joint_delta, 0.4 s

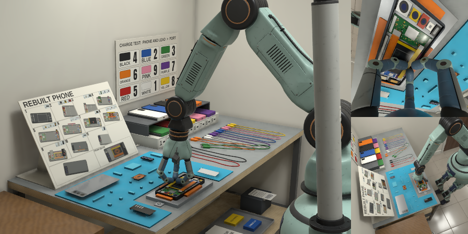R joints -2 30 116 -1 23 3, 443 16 19, 7 0 -100, 100 -1 7, 9, tips 0 -12 132, 11 7 132, -10 6 132. Torso joints 290. Base. Camera -320 1192 614, 53 -81 -26, -84 -55 1

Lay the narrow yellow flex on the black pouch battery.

R500501498500501501509t500494500i505503501m494503501
